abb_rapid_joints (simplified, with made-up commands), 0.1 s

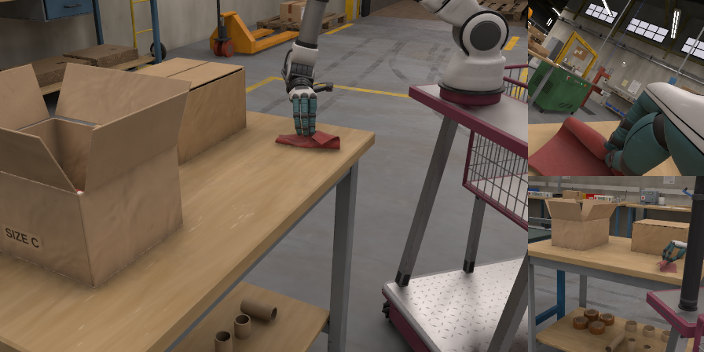R joints 22 50 5 117 -97 -74 18, 765 -32 838, 13 63 -76, 26 72 64, 0, tips 12 36 124, 19 47 124, 4 47 125, -12 47 122. Camera 1215 1148 1299, -24 -87 -42, -96 27 -1
MoveAbsJ [22.3,50.2,5.0,117.1,-97.0,-74.5,17.6], v10, fine, tool0;
g_MoveTo 0.0;
Set_thumb [12.3,35.7,123.8];
Set_index [19.2,46.6,124.2];
Set_middle [3.5,47.3,125.3];
Set_ring [-12.5,47.1,122.1];

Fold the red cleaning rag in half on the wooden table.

MoveAbsJ [21.5,51.5,4.2,111.9,-104.1,-77.5,23.4], v300, fine, tool0;
g_MoveTo 0.4;
Set_thumb [16.9,52.9,117.8];
Set_index [19.3,37.0,120.6];
Set_middle [4.4,42.2,122.7];
